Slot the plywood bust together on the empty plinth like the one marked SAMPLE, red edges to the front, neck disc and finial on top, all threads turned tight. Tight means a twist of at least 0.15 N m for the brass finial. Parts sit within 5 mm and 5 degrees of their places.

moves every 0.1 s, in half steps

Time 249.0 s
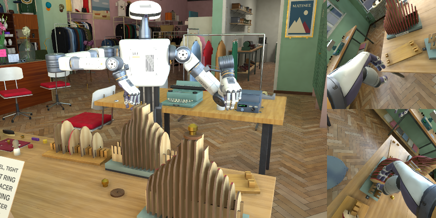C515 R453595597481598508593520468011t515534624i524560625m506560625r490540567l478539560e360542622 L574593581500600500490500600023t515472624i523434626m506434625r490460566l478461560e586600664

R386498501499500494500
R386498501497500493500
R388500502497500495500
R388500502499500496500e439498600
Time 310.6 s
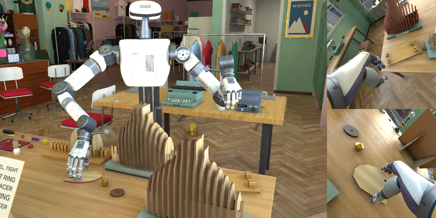C515 R404659551494600497489497401096t515491624i521602625m504603625r488603621l472602604e361585640 L574593581500600500490500600023t515472624i523434626m506434625r490460566l478461560e586599664

R500500498t500490495i500510495m500510496r500511497l500507496
R501500494i500510495l500508495
R501500492i500508496r500507497l500507495
R502500490500502498500i500505497l500503498
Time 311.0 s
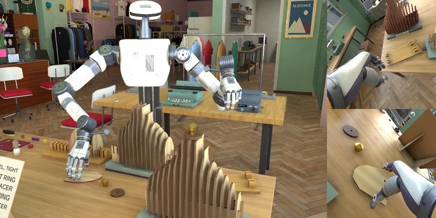C515 R404659550494600497489497401096t515481619i521608623m504612622r487613619l472609599e361585639 L574593581500600500490500600023t515472624i523434626m506434625r490460566l478461560e586599664

R502502490i500504497
R502502490i500504497l499502498
R501504494i500504497l500501499
R501508496i500504497
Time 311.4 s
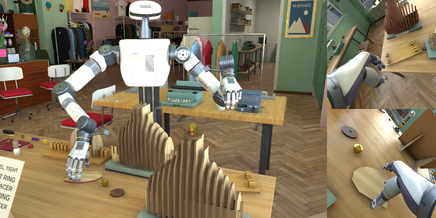C515 R404659548495600498489497401096t515481619i521608623m504613622r487613618l472609599e363585638 L574593581500600500490500600023t515472624i523434626m506434625r490460566l478461560e586599664

R500512498i500504497
R500514500i500504497
R500514500i500504497
R500514500i500504497
